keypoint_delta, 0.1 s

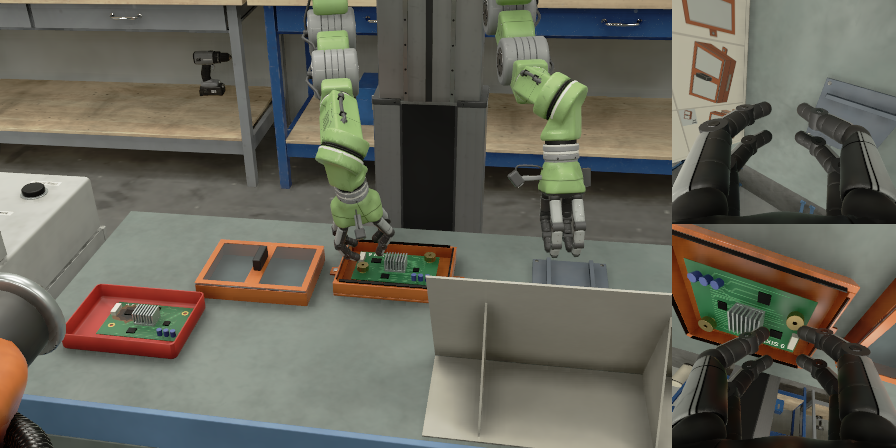R 15 845 1365, 14 94 30, -98 17 -7, 29, tips 18 -23 147, 18 22 146, -18 22 147, -18 -22 146. L 353 777 1225, 0 93 -37, 1 37 93, 27, tips 18 21 146, 18 -21 147, -18 -21 147, -18 21 146. Base. Camera 917, -3 50 86, 100 5 0

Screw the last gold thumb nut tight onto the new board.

R498498501499495519507508473t500500500i500500500m500500499r500500500 L500500500500502504500498496t500499500i500500500m500500500r500500500 B500500500
